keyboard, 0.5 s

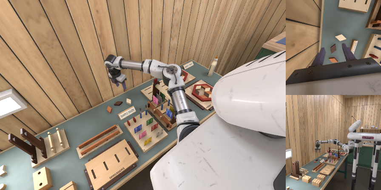R -179 650 717, 9 99 14, 84 0 -55, 54. Base. Camera 809, -3 72 69, 100 4 0

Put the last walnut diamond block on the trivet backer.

> a33 f49 s29 e4
